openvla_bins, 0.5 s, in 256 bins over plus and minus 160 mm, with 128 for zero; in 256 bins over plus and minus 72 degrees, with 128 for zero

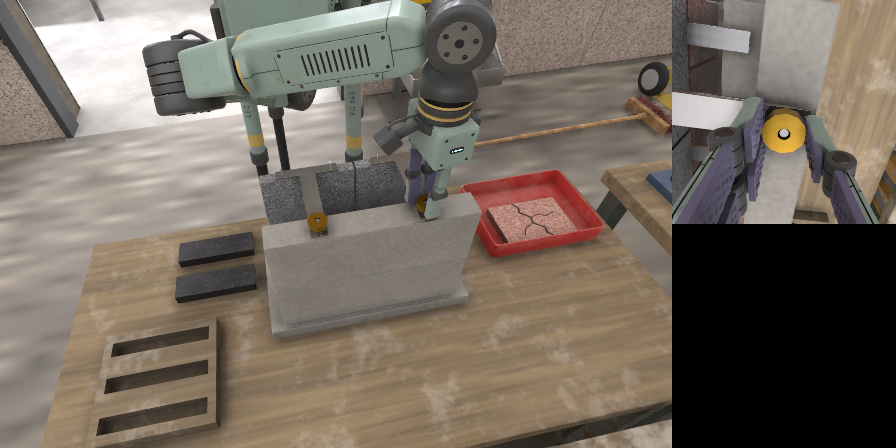R 133 -38 595, 3 66 75, 32 71 -63, 27. Base. Camera 711, -4 -66 -75

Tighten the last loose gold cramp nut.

128 128 128 128 132 133 90 128 128 128
